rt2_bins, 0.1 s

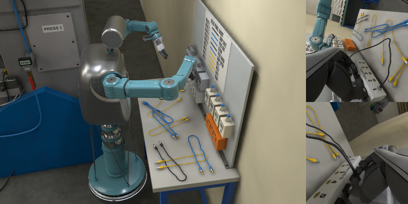R 559 -1 207, 39 4 -92, -10 99 0, 2, tips 18 34 106, 18 57 108, 6 45 63. L 429 197 266, 50 0 -87, 0 100 0, 12, tips 17 -28 106, 17 -67 108, 6 -43 74. Base. Camera 104 -1547 1245, 10 79 -61, 99 -14 -2

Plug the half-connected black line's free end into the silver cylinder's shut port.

0 130 127 128 128 128 128 255 128 128 128 128 128 128 128 128 128 128 128 128 128 128 128 222 128 128 128 128 128 128 128 128 128 128 128 128
